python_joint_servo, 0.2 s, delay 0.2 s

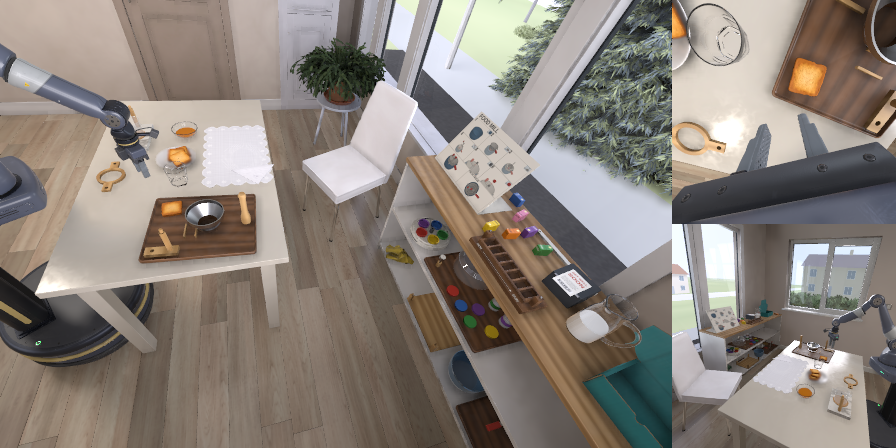R joints 32 39 86 1 54 -37, 459 -244 182, 1 0 -100, 8 -100 0, 38. Torso joints 518. Base. Camera 278 -1300 942, 53 40 -74, 69 -71 11
arm.servo_j([0.553, 0.687, 1.495, 0.010, 0.951, -0.638])
arm.gripper.move(0.038)
torso.move(0.518)
base.move(0.000, 0.000, 0.000)

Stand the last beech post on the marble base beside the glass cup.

arm.servo_j([0.748, 0.770, 1.356, 0.006, 1.004, -0.833])
